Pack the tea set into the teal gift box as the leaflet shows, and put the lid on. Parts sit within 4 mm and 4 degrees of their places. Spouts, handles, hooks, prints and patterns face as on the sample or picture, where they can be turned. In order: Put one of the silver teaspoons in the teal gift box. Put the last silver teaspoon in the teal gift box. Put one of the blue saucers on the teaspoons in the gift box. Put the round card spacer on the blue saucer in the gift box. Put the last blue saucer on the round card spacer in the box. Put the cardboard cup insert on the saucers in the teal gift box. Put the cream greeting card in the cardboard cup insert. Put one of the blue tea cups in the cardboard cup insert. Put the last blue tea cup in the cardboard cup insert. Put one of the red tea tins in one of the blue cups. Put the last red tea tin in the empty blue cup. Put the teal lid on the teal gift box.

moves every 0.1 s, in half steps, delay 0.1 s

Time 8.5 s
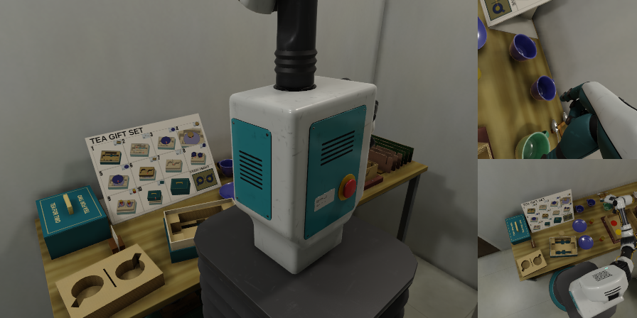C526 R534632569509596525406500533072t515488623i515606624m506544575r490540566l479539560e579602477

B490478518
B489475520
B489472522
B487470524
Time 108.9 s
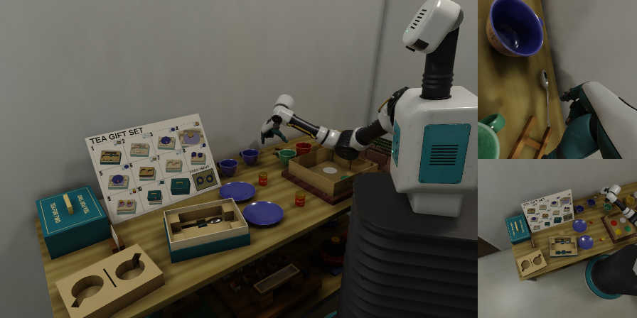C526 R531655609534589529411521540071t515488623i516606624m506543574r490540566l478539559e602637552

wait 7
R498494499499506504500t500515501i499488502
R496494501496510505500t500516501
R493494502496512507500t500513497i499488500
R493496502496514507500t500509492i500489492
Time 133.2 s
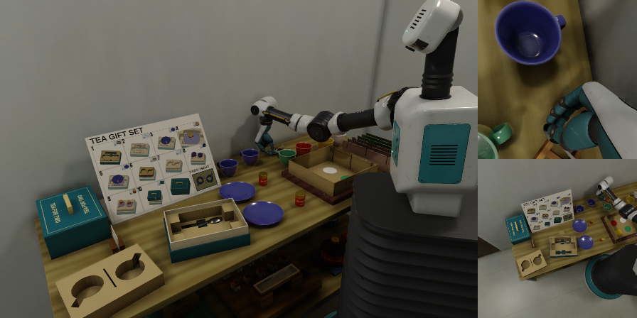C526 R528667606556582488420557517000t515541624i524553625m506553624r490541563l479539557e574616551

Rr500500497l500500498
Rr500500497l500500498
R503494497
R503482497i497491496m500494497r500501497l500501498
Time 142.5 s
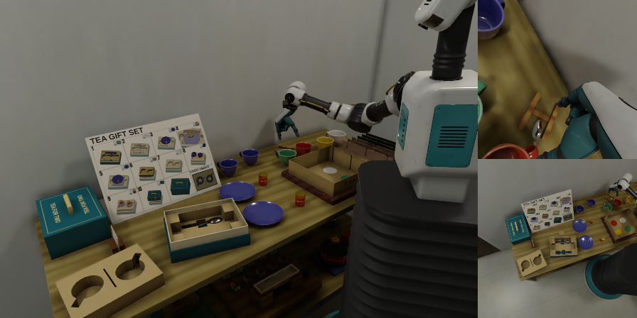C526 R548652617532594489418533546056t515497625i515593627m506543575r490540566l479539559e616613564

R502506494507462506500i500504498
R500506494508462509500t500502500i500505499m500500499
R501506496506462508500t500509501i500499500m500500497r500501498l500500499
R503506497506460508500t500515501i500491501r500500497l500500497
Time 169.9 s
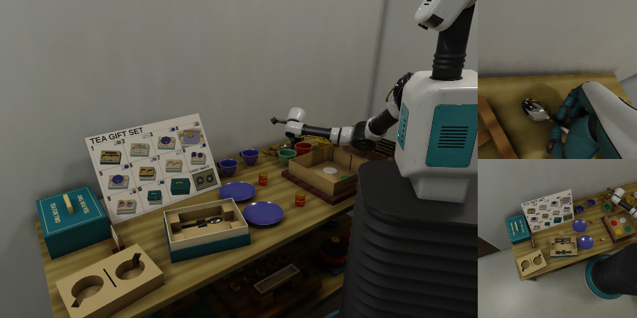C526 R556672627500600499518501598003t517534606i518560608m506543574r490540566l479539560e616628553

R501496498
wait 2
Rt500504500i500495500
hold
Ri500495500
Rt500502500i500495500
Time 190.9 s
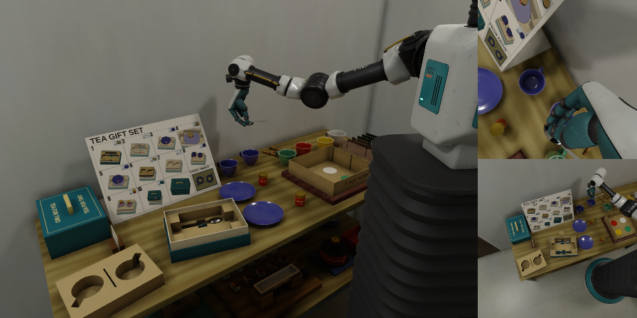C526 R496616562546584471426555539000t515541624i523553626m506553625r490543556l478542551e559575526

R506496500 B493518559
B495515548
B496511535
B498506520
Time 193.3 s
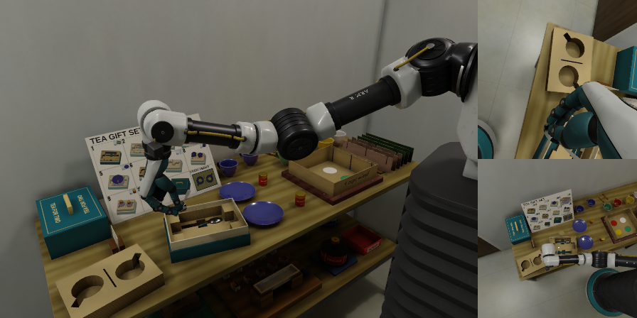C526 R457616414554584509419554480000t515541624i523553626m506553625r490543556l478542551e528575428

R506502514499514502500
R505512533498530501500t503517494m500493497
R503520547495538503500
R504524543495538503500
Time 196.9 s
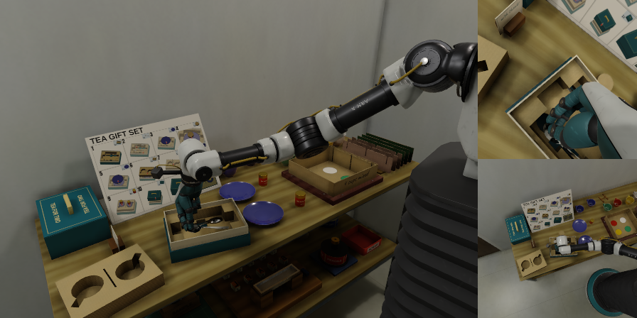C526 R457653444522588458448547571000t515542624i524553626m506554625r490543556l478542551e542590457

R505538497502500499500
R504528501
R504520501502500501500
R504510499
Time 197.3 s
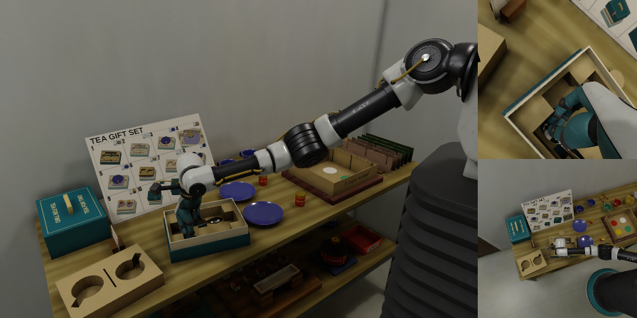C526 R457662443524588459450547572000t515541624i524553626m506554625r490543556l478542551e539591448

hold
hold
hold
hold
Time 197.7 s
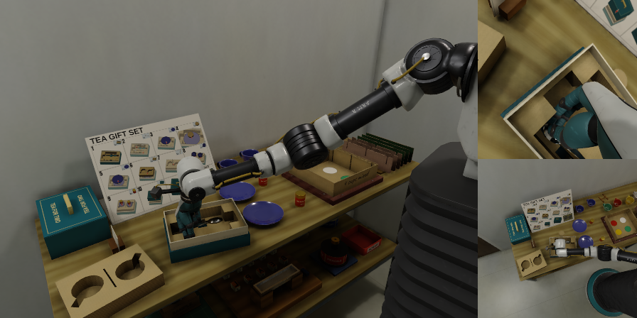C526 R457664443524588460450547573000t515541624i524553626m506554625r490543556l478542551e539591446

hold
hold
R506494502
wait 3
Rt503513496i498493498m499494497
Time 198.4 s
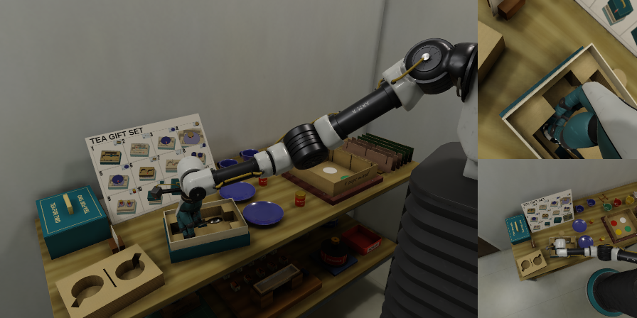C526 R457664444524588460450547573000t515541624i524553626m506554625r490543556l478542551e539591447

R504494499t501504499i499498499m500498499
R504492499t500499500i500501500m500501500
R504490499t500497500i500504500m500503500
R504490501t500496500i500506500m500505500
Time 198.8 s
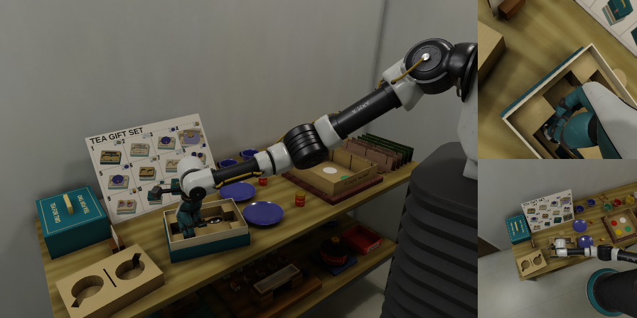C526 R457664444524588460450547573000t515540625i524554626m506554625r490543556l478542551e539591447

R503490503t500491500i500509500m500509500r500498503l500499503
R502490507t500493500i500506500m500506500r500499503
R502488509t500496500r500498506l501498506
R502476509r500500504l501499503
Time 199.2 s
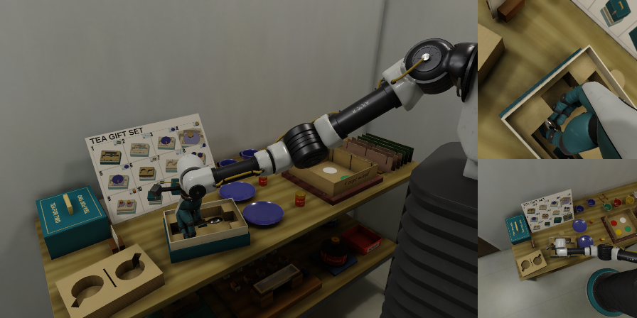C526 R457663444524588460450547573015t515532625i524562626m506562625r490542558l478541553e539591448

R502464507r500500504
R503470503r500500502l500500502
Rr500500502
Rr500500502
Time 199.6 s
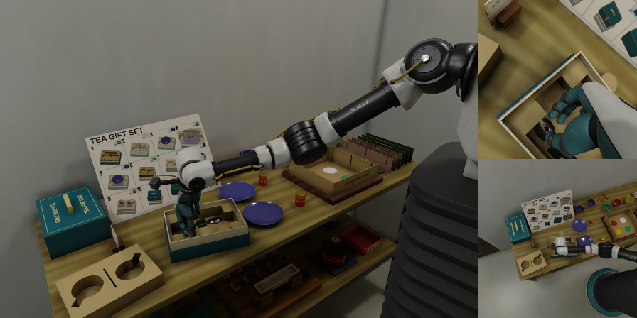C526 R457658446524588460450547573016t515531625i524563626m506563625r490541563l478539556e540590451

Rl501500502
Rr500499501
Rr500499501
R504492501
R504472501498496499500
R508452500497490497500
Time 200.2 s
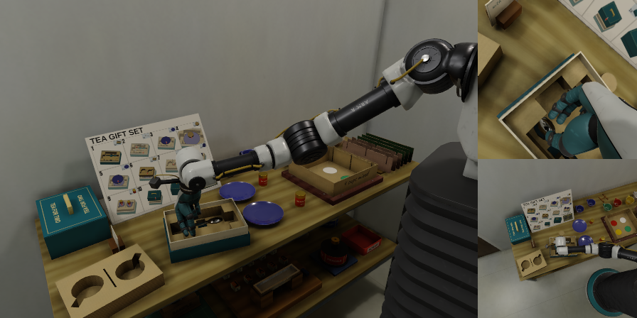C526 R457658446524588460450547573016t515531625i524563626m506563625r490540566l479539559e540590451

R520450504495480494500
R534464504493470490500
R542474506491464487500
R540476505491462487500
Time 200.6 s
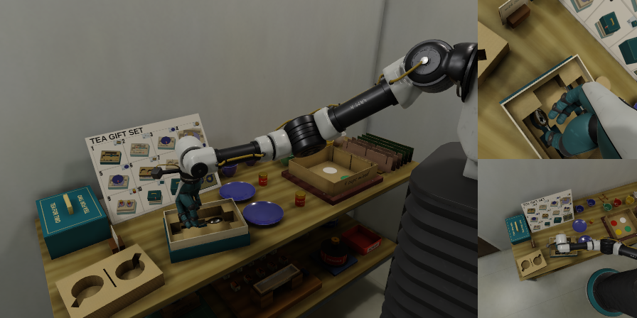C526 R460650446533586461443551564016t515531625i524563626m506563625r490540566l479539559e541588460

R540478505491462487500
R542480506492464485500
R543482504494464486500
R543482504494462486500
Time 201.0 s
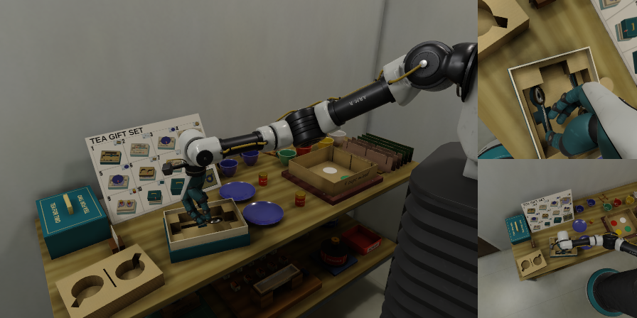C526 R469646448550580467434560545016t515531625i524563626m506563625r490540566l479539559e542585468

R543482504496462486500
R544484505496464484500
R543484504498464485500
R543484504498464485500
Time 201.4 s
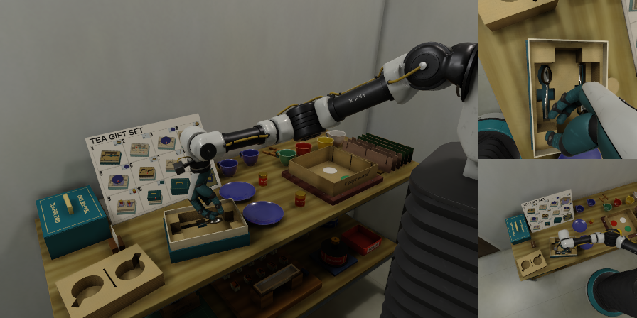C526 R478643449565573479431568524016t515531625i524563626m506563625r490540566l479539559e543583472

R545486503498462485500
R546488501500462485500
R545494503503462484500
R541500501502466486500
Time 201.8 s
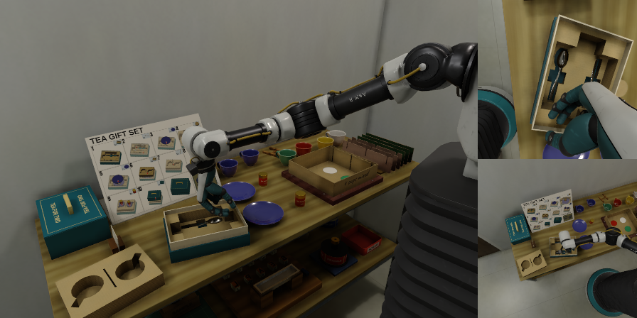C526 R486641450575566498435575506016t515531625i524563626m506563625r490540566l479539559e544582474

R527502500501478490500
hold
hold
hold
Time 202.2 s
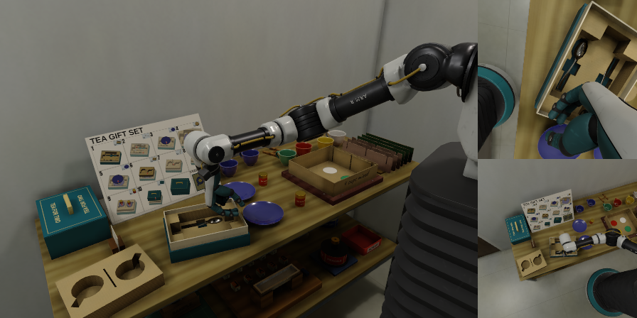C526 R492641451579560511440580496016t515531625i524563626m506563625r490540566l479539559e545584473

hold
hold
R501498498
hold
hold
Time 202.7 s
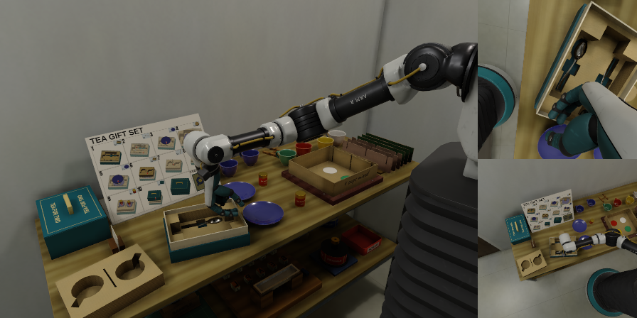C526 R492641451579560511440580496016t515531625i524563626m506563625r490540566l479539559e545584472

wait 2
Rt500496501i500506501m500496498
Rt500483502i498520502m499485486
Rt500468501i497533501m499482468
Rt501464498i494533498m500488463
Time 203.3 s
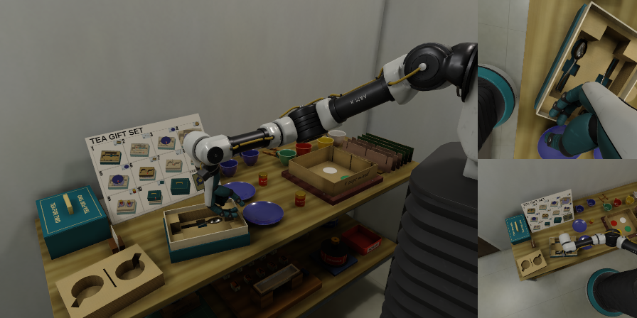C526 R492641451579560511440580496023t515525626i524571627m506556620r490540566l479539559e545585472

Rt500474496i494522496m501495470
Ri495510497m501499485
Rm501499493
Rm500501495
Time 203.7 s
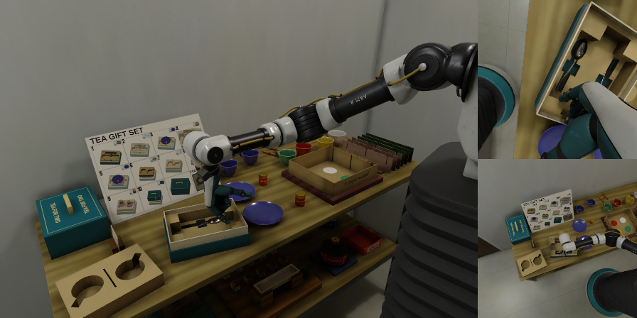C526 R492641451579560511440580496069t515490624i517605624m506543579r490540566l479539559e545585472

R502500499
R502516499
R502536499
R502544499499500502500
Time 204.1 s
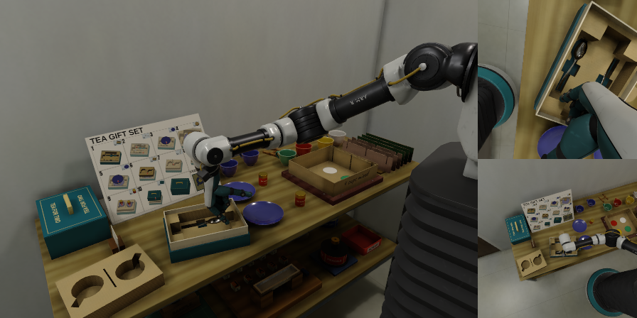C526 R492643451579560511440580496070t515488623i516604624m506544574r490540566l479539559e545585471

R503540497
R504532499
R504528499
R502522499500500500500
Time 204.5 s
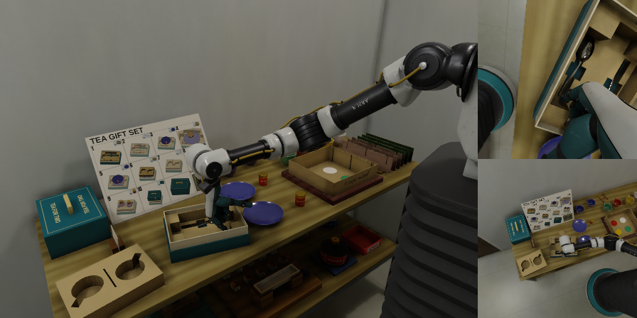C526 R492652451579560511440580496070t515488623i516604624m506544574r490540566l479539559e546590467

R502518499
R502514499
R502510499
R502504499
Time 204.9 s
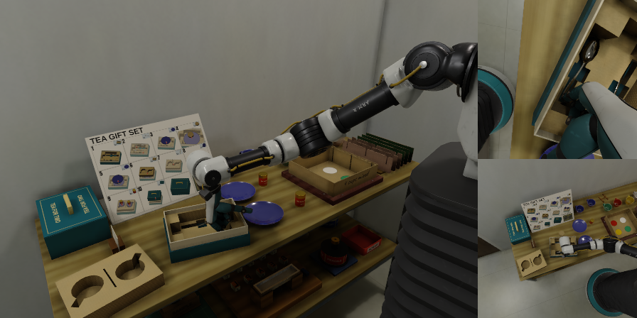C526 R492657451579560511440580496070t515488623i516604624m506544574r490540566l479539559e546592463

hold
R504494499i500504499
R504490499i500505498
R504486499i500505498
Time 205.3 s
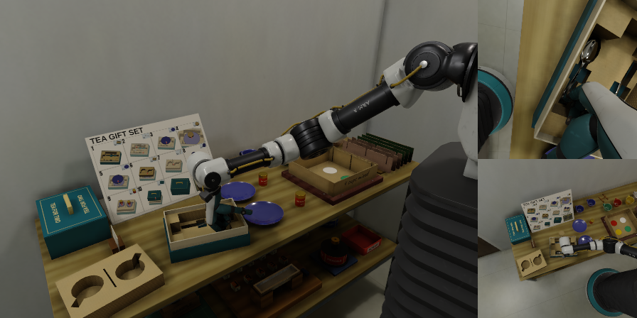C526 R491657451579560511440580496070t515488623i515603625m506544574r490540566l479539559e546592463

R502478499
R502464499i500500501
R504448499
R504434501i500498501
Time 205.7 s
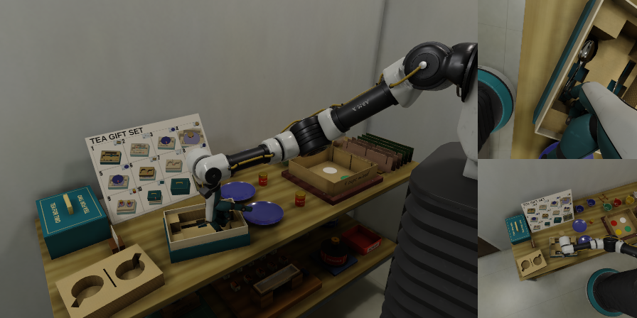C526 R492653451579560511440580496072t515488623i515608623m506544574r490540566l479539559e546591465

R504428501
R502448499
hold
hold
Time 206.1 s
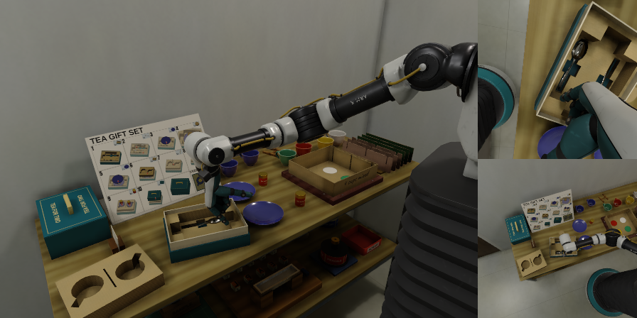C526 R492641451579561511440580496071t515488623i515606624m506544574r490540566l479539559e545584473

hold
hold
hold
Ri501500500m500500504
Ri504500500m499505522
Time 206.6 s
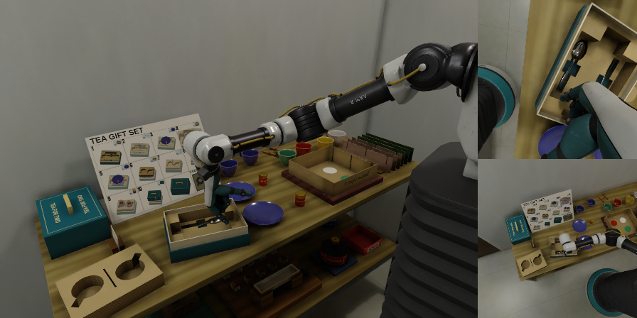C526 R492641451579560511440580496071t515488623i515606624m506544574r490540566l479539559e545584473

Ri507500500m499528543
Ri507501501m500551543
Rm501554525
Rm501535506
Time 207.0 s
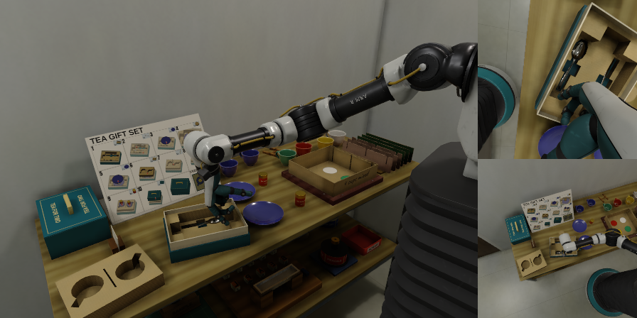C526 R492641451579560511440580496085t515488623i522606624m505570619r490540566l479539559e545584473

Rm501516500
hold
R501494498499498502500t500505501i500494501m500493500
R494482492498488506500t500511502i500488501m500488500
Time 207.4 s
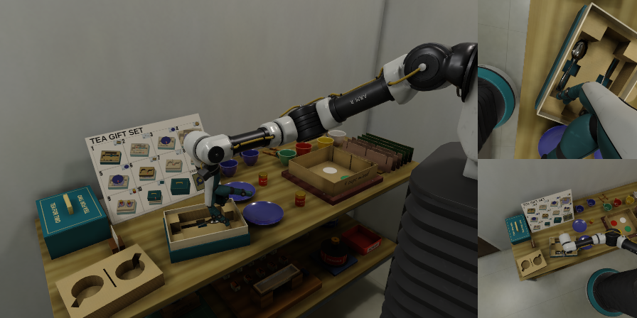C526 R492641451579560511440580496096t515488623i524605625m506606626r490540566l479539559e545584473

R485470487498478508500t500515501i500490500m500489500
R478466481497472510500t500512500i500494499m500489500
R477468479495470511500t500509500i500493499m500488500
R475470478493468510500t500511500i500490500m500488500
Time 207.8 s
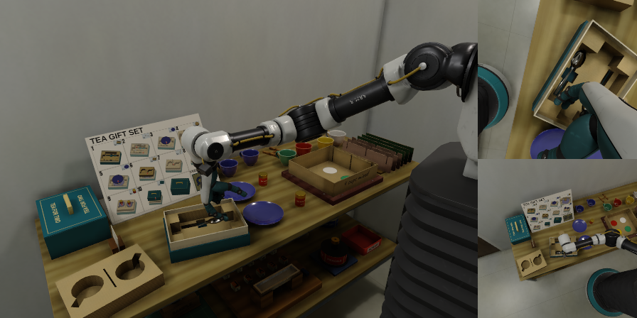C526 R488637449574564519437577487073t515503625i524592626m506592626r490540566l479539559e543584471

R476474483493470508500t500511500i500490500m500488500
R484484489496480505500t500509500i500489500m500488500
Rt500509500i500489500m500487500
R502496499t500509500i500488500m500487500
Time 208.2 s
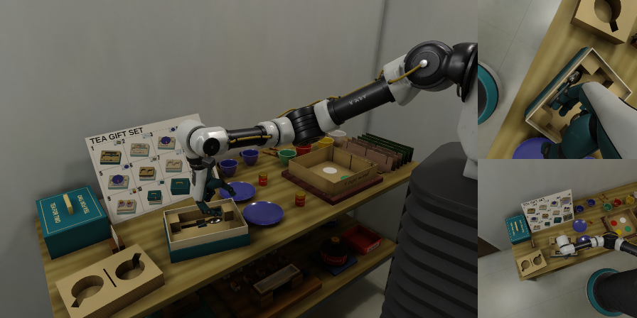C526 R483633446565569530437572471047t515516625i524579626m506576626r490540566l479539559e542585467

Rt500510500i500487500m500494500
Rt500511500i500493500m500495500
Rt500505499i500495499
Ri500497499m500498499
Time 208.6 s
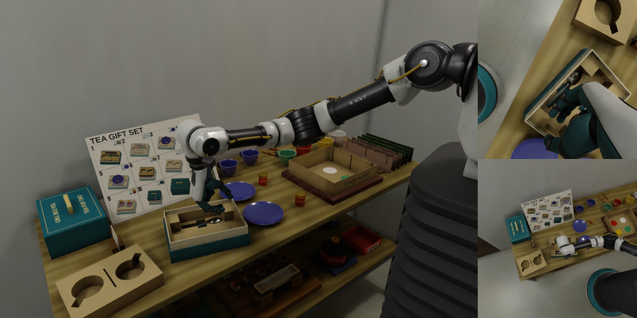C526 R483633446565569531437572471022t515527625i524564626m506565626r490540566l479539559e542585467

Rt501505498i500495499m500496498r500500499l500500499 B501499497
Rt500501500i500499500m500498499r500500499l500499500 B504495487
Rt501506499i499498500m500496499r500500499l500500499 B508490472
Rt501511497i499496498m500495498r500500497l501500497 B512485457
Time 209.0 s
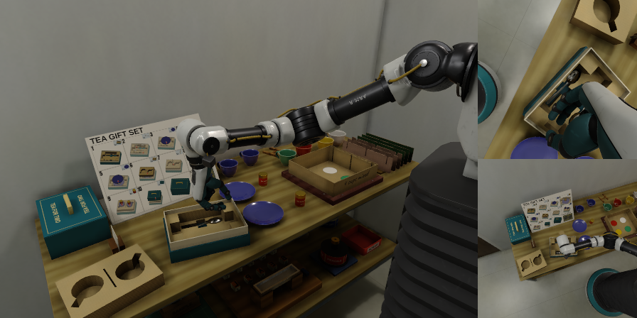C526 R483633448565570530436572472013t515532623i524560625m506561624r490540565l479539559e541585468

Ri499495498 B515481446
Rt499495502i501503501m500504502r500500502l500500502 B517478437
Rr500500502l500500502 B519476431
Rr500500502 B520474427
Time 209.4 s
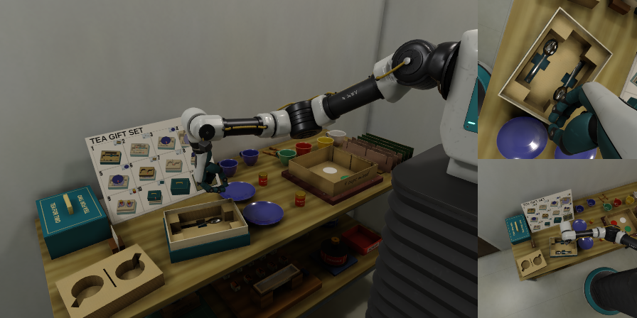C526 R481633473569569519433572482003t516540622i523558624m506557623r490540564l479539557e543585483

Rr500500501l500500501 B520474427
B518476430
B517478436
B515481446
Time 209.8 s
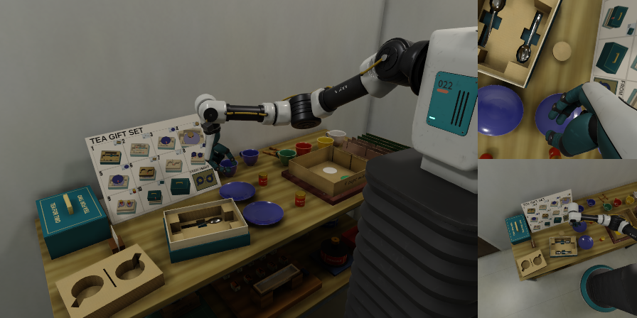C526 R486633508572569504431572497015t515532625i524562625m506562626r490540566l479539559e548585504

B512485457
B508490470
B504495486
hold
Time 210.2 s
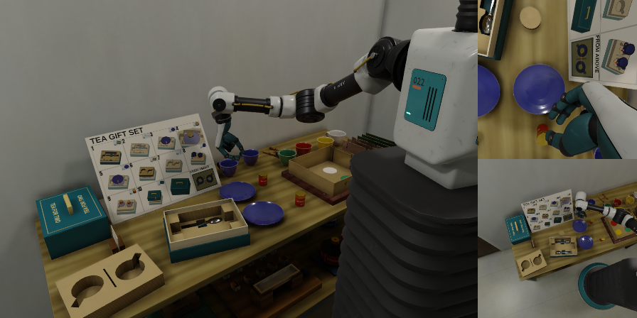C526 R493633528572569494431572506015t515532625i524562625m506562626r490540566l478539560e554585517

hold
hold
hold
hold
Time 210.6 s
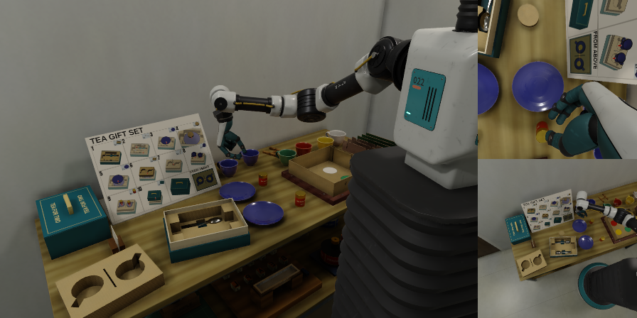C526 R494633528572570494431572507015t515532625i524562625m506562626r490540566l479539560e554585517

R484512485499488502500
R468526468500478506500
R458540452500470508500
R455546454501468511500
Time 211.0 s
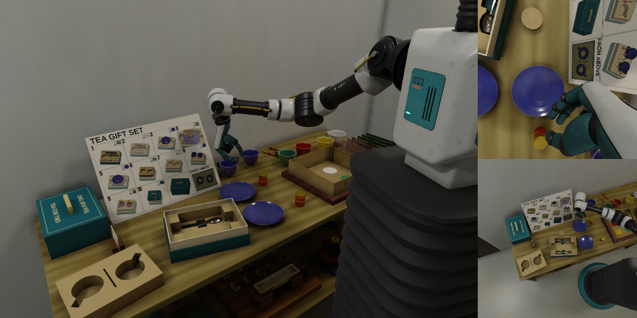C526 R490636526571571499429571501015t515532625i524562625m506562626r490540566l479539560e551588512

R455554454499466510500
R456554458499466510500
R459554461498466508500
R464550465498470508500
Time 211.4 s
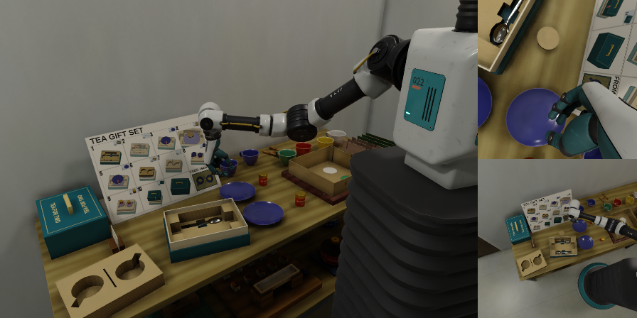C526 R480647518564575514427566484015t515532625i524562625m506562626r490540566l479539560e544594498

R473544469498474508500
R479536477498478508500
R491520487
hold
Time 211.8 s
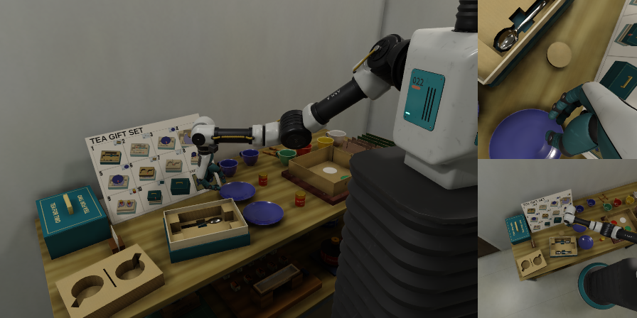C526 R473657513557578524428562469015t515532625i524562625m506562626r490540566l479539560e538595489

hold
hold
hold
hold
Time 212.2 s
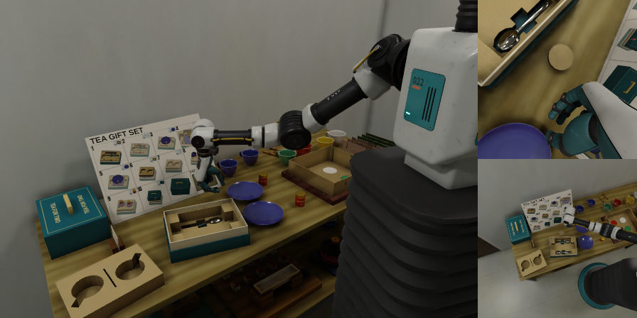C526 R473658512556579525428562468015t515532625i524562625m506562626r490540566l479539560e538595488

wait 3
R520492502
R537490502502498501500
R546492501
R538496498
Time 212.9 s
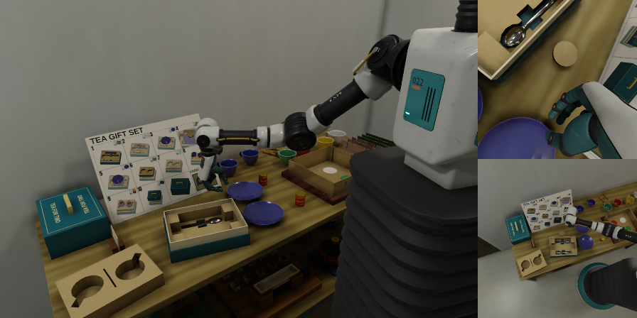C526 R477658513556579526428562468015t515532625i524562625m506562626r490540566l479539560e542598491

R523498498
hold
hold
hold
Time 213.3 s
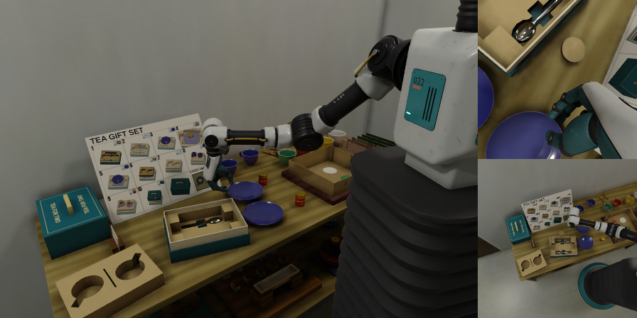C526 R481658513556579526428562468015t515532625i524562625m506562626r490540566l479539560e548600495

hold
hold
R504514499
R504530499
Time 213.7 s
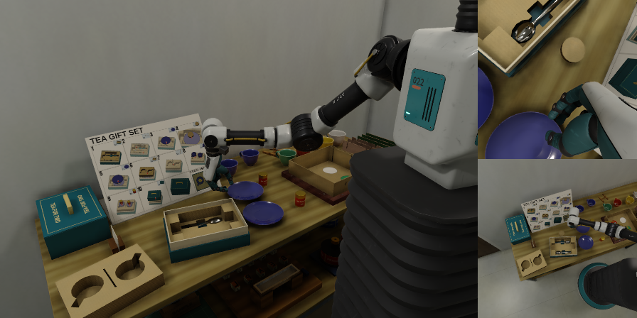C526 R481658513556579526428562468015t515532625i524562625m506562626r490540566l479539560e548600495

R506536500
R508528502499500502500
R513520504
R517512505
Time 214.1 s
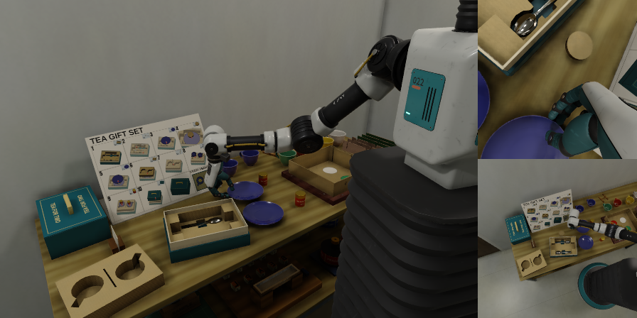C526 R482665513556579525428561467015t515532625i524562625m506562626r490540566l479539560e548601493

R513504504
hold
hold
Rm500501500
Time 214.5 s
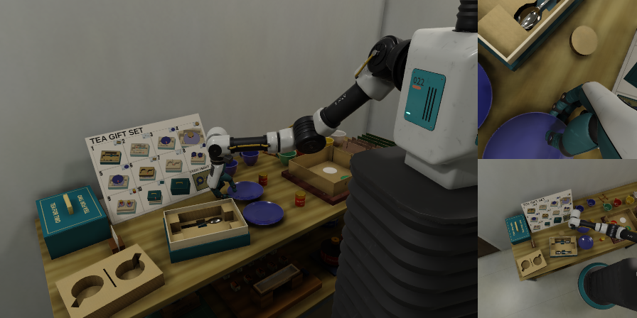C526 R484667514556579525428561467015t515532625i524562625m506561625r490540566l479539560e550602494

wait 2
Rt500506500i500495500m500496500
hold
Rt500506500i500495500m500495500
Rt500505500i500494500m500495500
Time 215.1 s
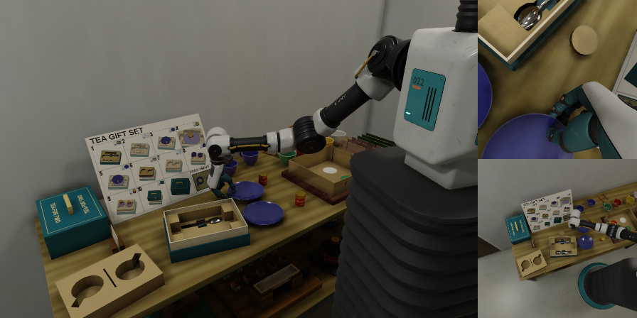C526 R484667514556579525428561467006t515536625i524558626m506558625r490540566l479539560e550602494

Rt500505500i500494500m500495500
Rt500502499i499498499m500499499
Rt501511495i498496497m500496497r500500499l500500499
Rt502520491i498492496m499493495r500500497l501500497
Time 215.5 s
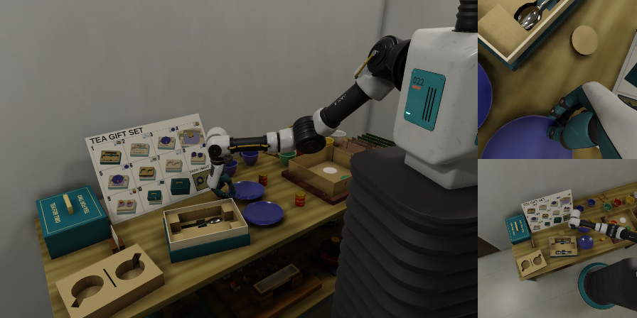C526 R484667514556579525428561467002t515538625i524555626m506556625r490540566l478539560e550602494

Rt503524489i498489495m499489494
Rt503522491r500500497l501501497
Rr500500497l501501497
Ri497489496r500500497
